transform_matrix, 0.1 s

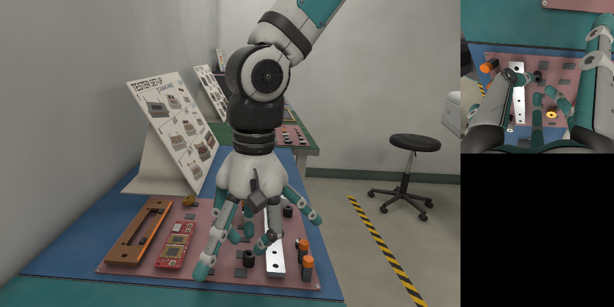R 480 347 46, 0 0 -100, 85 -53 0, 29, tips 0 -22 147, 109 -35 132, 13 18 146, -13 18 146, -112 -37 129. Camera 358 720 322, 37 -87 -32, -92 -40 2
matrix: 0.527 0.850 -0.005 0.480 0.850 -0.527 0.000 0.347 -0.003 -0.004 -1.000 0.046; gripper: 0.029; thumb: 0.000 -0.022 0.147; index: 0.109 -0.035 0.132; middle: 0.013 0.018 0.146; ring: -0.013 0.018 0.146; little: -0.112 -0.037 0.129

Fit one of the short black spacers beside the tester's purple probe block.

matrix: 0.526 0.851 -0.005 0.479 0.851 -0.526 0.001 0.351 -0.002 -0.005 -1.000 0.039; thumb: 0.000 -0.022 0.146; index: 0.113 -0.036 0.129; middle: 0.013 0.019 0.146
